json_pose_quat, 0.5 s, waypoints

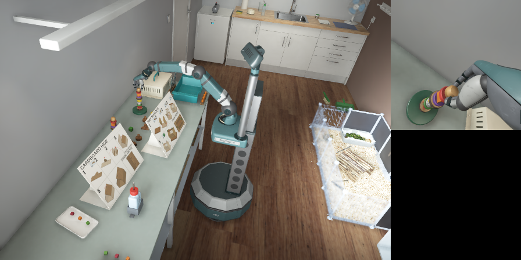R 781 -42 989, 0 0 -100, 100 -9 0, 16, tips 15 25 125, 15 68 126, 7 44 70. Base. Camera -22 1747 2074, 14 -79 -60, -97 -23 8
{"arm": {"position": [0.781, -0.042, 0.989], "rotation": [0.003, -0.737, -0.676, -0.001], "gripper": 0.016, "thumb": [0.015, 0.025, 0.125], "index": [0.015, 0.068, 0.126], "middle": [0.007, 0.044, 0.070]}, "base": [0.000, 0.000, 0.000]}

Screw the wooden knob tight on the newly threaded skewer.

{"arm": {"rotation": [0.004, -0.737, -0.675, 0.001], "gripper": 0.009, "thumb": [-0.004, 0.031, 0.124], "index": [0.033, 0.062, 0.125], "middle": [0.007, 0.044, 0.069]}}
